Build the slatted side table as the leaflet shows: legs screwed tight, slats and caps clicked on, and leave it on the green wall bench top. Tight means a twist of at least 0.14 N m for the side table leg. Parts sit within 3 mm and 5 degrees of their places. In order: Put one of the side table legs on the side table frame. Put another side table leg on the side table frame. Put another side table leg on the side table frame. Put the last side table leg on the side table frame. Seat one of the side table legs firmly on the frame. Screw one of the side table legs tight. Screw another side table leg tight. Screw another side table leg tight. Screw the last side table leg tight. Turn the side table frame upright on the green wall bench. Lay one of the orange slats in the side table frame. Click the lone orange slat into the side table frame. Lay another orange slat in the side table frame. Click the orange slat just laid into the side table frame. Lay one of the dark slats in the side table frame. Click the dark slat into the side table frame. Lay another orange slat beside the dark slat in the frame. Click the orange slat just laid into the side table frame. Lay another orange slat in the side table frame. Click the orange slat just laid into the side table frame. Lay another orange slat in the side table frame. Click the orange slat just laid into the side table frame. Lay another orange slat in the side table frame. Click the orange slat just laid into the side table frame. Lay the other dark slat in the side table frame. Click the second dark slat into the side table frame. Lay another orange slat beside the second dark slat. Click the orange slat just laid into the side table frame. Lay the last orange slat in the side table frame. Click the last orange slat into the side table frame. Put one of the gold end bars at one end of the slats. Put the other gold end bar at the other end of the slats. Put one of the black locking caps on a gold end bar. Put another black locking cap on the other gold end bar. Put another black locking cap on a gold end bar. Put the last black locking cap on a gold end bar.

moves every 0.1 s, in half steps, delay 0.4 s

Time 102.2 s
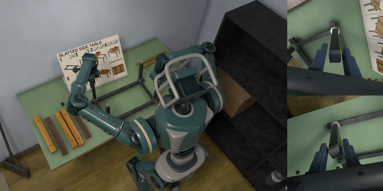C554 R538805490500600501420501441031e605760521 L440806485500600500496500600032e437746411

R500500500500500500468 L500500500500500500468
hold
hold
hold
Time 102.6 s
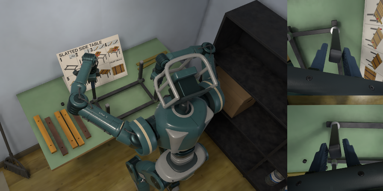C554 R538805490500600501430501428031e605761521 L440806485500600500480500598032e437746411

R500500500500504500500 L500500500500504500500
R500500500500540500500 L500500500499538499500e503496503
R500500500500584500500 L500500500499584499500
R500500500500610500500 L500500500499612499500
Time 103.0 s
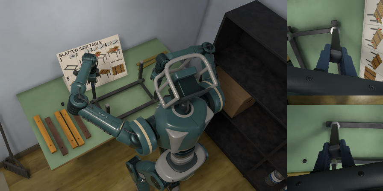C554 R538805490500600501430501428019e605761521 L440806485500600500480500598020e437746411

R500500500499618501500e503484497 L500500500499618499500
R500500500499620501500 L500500500499620499500
R500500500499620501500 L500500500499620499500
R500500500499620501500 L500500500499620499500
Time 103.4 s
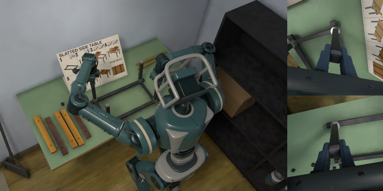C554 R538805490500600501413501451019e605760521 L440806485500600500508500600020e437746411

R500500500499618501500 L500500500499618499500
R500500500499620501500e504484499 L500500500499620499500e500506500
R500500500499620501500 L500500500499618499500
R500500500499620501500 L500500500499620499500
